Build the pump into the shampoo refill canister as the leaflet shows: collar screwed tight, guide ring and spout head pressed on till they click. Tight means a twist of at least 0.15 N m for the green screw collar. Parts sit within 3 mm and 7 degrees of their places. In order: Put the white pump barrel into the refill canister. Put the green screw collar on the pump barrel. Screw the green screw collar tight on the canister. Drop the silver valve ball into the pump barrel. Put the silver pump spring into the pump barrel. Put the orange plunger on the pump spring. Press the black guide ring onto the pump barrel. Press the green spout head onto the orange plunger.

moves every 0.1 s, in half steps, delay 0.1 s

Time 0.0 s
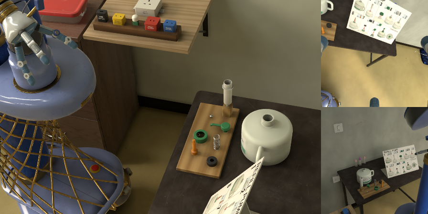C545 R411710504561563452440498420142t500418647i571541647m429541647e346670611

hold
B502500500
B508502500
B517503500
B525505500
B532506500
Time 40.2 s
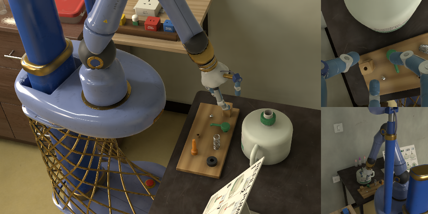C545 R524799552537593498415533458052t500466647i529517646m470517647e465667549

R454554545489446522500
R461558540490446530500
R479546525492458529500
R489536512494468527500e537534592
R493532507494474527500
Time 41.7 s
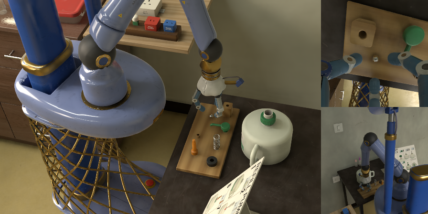C545 R514819560500600500444500417036t500475647i523514647m477513647e483682573

R498522500t500509497i489493495m511493495
R500516500t500503500i497498500m503498500
R500510500t500505498i494496497m506496497
R500508500t500498501i503502502m497502502
R500506500t500502500i498499500m502499500
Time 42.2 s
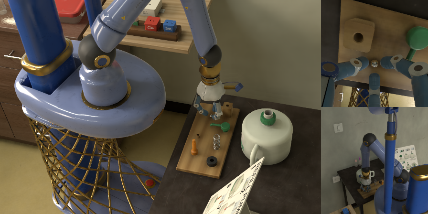C545 R514823560500600500444500417020t500482645i516509645m484509645e487684572

R500504500t500508497i490495496m509495496
R500502500t500499501i501501501m499501501
R500502500i503502502m497502502
R500504498i506503503
R500506498
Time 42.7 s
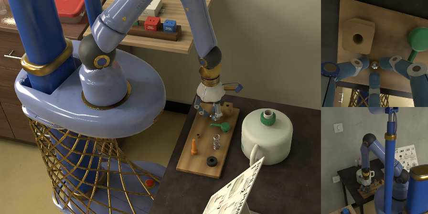C545 R514824560500600500444500417021t500481646i516509646m484509646e487685571

R500506500
R500506502
R500504500
hold
R500500500498500500500
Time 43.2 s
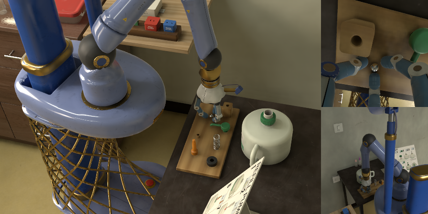C545 R514825560501600500444501417023t500480647i517510646m483510647e489686571

R500500500
hold
Rt500505500i497498500m504498500
R500502500i496498500
Rt500505500m504498500
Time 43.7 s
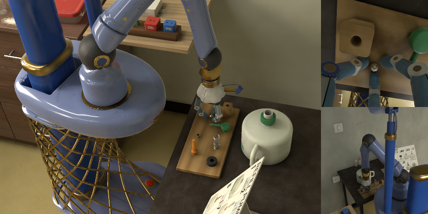C545 R514825560500600499444500417020t500482647i516509647m484509647e489686572

Rt500505500i496498500m504497500
Rt500505500i496498500m504497500
Rt500505500i496498500m504497500
Rt500501500i496497500m502499500
Rt500503498i496498498m504498498
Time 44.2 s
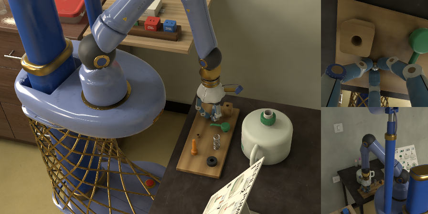C545 R514825560500600500444500417010t500488647i512507647m488506647e489686572

R500500500t500506496i492495495m508496495
R500488500t500509495i489494493m512494493
R500472498502500498500
R503458495501500490500i490494494m510494494
R511446488501500480500
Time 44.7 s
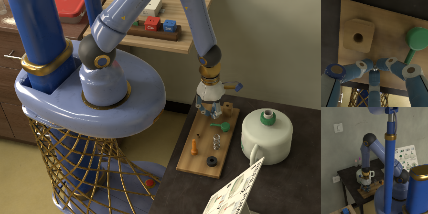C545 R514821559502600500444501417007t500489646i510506646m489506646e486684572

R522436481502500469500
R534428467501500462500
R548424455497500462500
R561422447494500469500
R573424442493500479500
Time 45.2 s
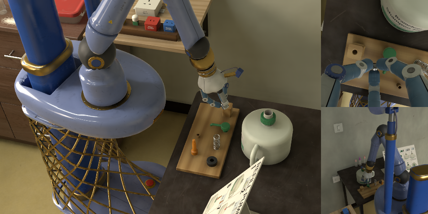C545 R526801550534594499447518417007t500489646i510506646m489506646e469669552

R576430439494502489500
R581436441495502497500
R579444441497500505500
R573454444498500518500
R566464451500502532500
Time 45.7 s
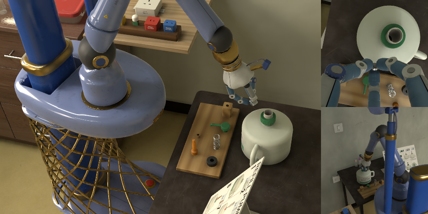C545 R546785534532595496447515417007t500489646i510506646m489506646e472671561

R555474460503502540500
R542486468505500540500
R527498476507500533500
R515506488505500522500
R505506495503500510500
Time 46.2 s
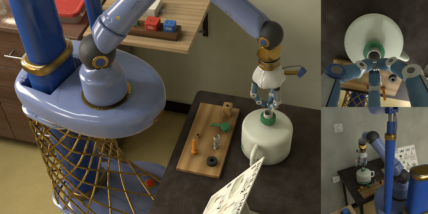C545 R555782527502600499444501417007t500489646i510506646m489506646e488683563

hold
R500498500
hold
R500502502
R501512504498500500500
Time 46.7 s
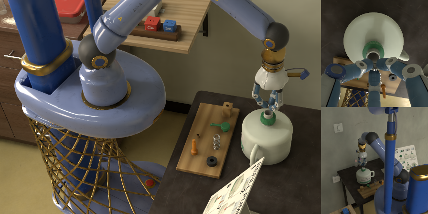C545 R556783527500600500444501417007t500489646i510506646m489506646e490685561

R503520506
R503524504
R500522502
R500518500
R500510500
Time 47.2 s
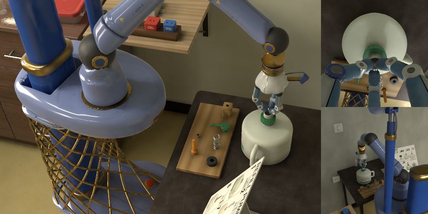C545 R556788528500600500444500417007t500489646i510506646m489506646e492687562

R500504500
hold
hold
R500500500500498500500t500505498i494496497m506497497
R500500500500496500500t500501500i499499500m501499500
R500500500500496500500t500499500i501500500m499500500
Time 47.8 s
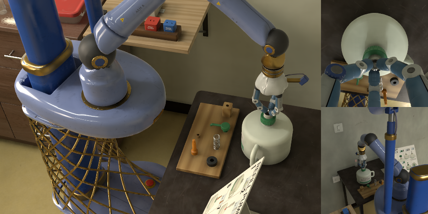C545 R556789528500600500445500417008t500488646i511506646m489506646e493688562

Rt500499500i501501500m499501500
Rt500498499i502501499m498501499
Rt500498499i502502499m498501499
Rt500492500i507504500m494504500
R500496500t500487501i511506501m490507501
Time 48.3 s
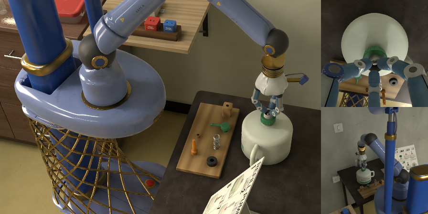C545 R556789528500600500446500416013t500486646i512507646m487507646e493688562

R496488501500502498500
R490482499499504494500
R469486498495504478500
R445498499493502461500
R421512501490500453500
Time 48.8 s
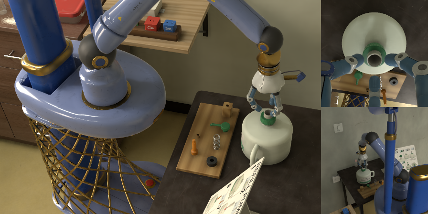C545 R554787527507600498444503417037t500473647i523513647m477513647e487683563

R407524499488500457500
R401534497490500473500
R400542495493500491500
R409550496497500505500
R421556497502498516500
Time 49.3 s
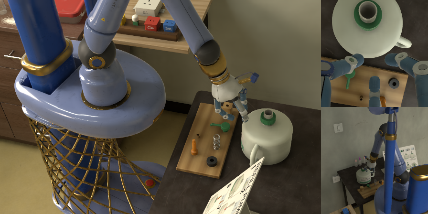C545 R529794527537593490447512416038t500473647i523513647m477514647e465667548

R441556500508498529500
R464550501511500539500
R480538499512500543500
R489528495511500537500
R495520497508500527500
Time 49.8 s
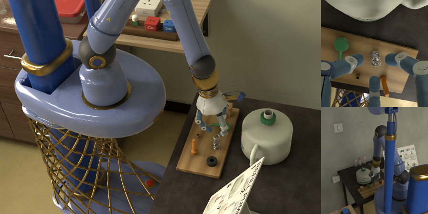C545 R517806527512599497445504416038t500473647i523513647m477514647e477674555

hold
hold
hold
hold
R504508497t500506500i495497500m505497500
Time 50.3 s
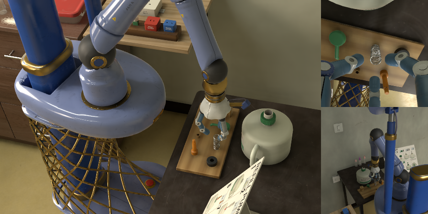C545 R516809526500600500445500416038t500473647i523513647m477514647e483678558

R505518495
R504524497t500506500i495497500m505497500
R502524500t500506500i494497500m505497500
R500518500498500500500t500506500i495497500m505497500
R500514500t500506500i494497500m505497500
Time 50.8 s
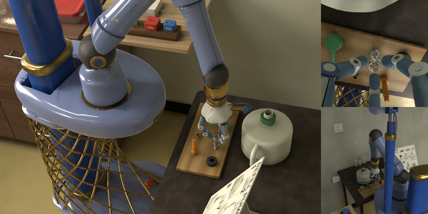C545 R516814526500600500445500417022t500481647i517510647m483510647e487682556

R500508500500500500500t500506499i494497499m505497499
R500504498t500502499i497499499m503498499
R500502500t500504497i494496496m507496496
Rt500507496i490494494m511493494
Rt500509495i488493493m512493493
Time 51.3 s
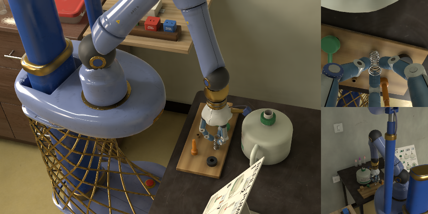C545 R516816526500600500445500416016t500485647i514508647m486508647e488683556

Rt500509496
R500498500i489494494
R500490500
R500478500
R502460500497500490500
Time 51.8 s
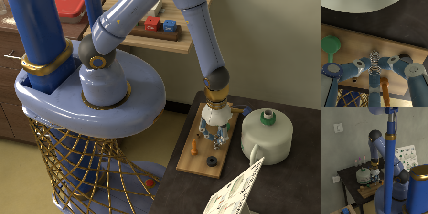C545 R516814526500600500445500416015t500485646i513507646m486508646e487681556

R506446501493502481500
R518434502492504469500
R534424501490504459500
R553416501490506459500
R569412501493506465500
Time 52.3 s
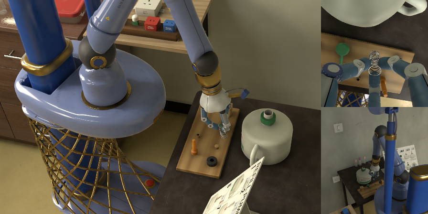C545 R523798526525597493444509418015t500485646i513507646m486508646e467668554

R581418505499506476500
R589424504503508490500
R589434502507508505500
R581448501509506521500
R570462498511506535500
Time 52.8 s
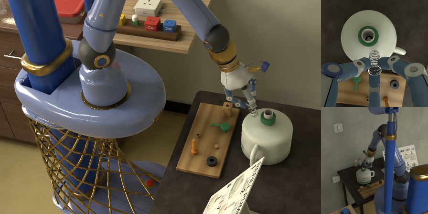C545 R543779527536593492440516421015t500485646i513507646m486508646e465668561

R559476500512506545500
R542492500510504543500
R526504500508502531500
R510506501506500517500
R502504500503500506500
